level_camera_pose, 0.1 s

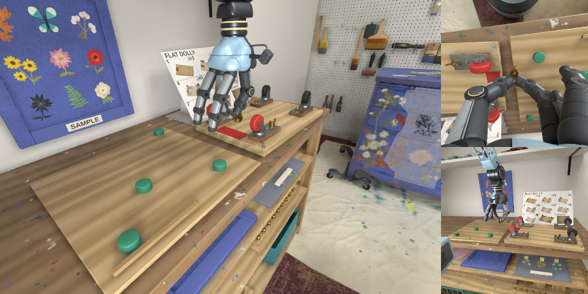R 27 183 526, -1 100 -1, -75 -1 -67, 0, tips 0 -13 175, 30 97 175, 0 8 177, -30 96 176. Base. Camera 321, -2 48 88, 100 4 0
R507546382499600499425499433000t500500500i500500500m500500500r500500500 B500500500

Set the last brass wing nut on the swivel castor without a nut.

R507542387499600499406499465000t500510496i500497501m500484493r500499501
